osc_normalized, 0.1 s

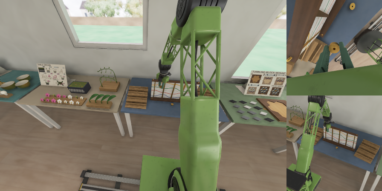R 778 112 981, 0 0 -100, -64 -77 0, 28. Base. Camera 21 204 1588, 71 8 -70, 11 -99 0

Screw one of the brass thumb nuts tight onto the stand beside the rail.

[0.052, 0.049, 0.127, 0.000, 0.000, 0.109, 0.63, 0.000, 0.000, 0.000]
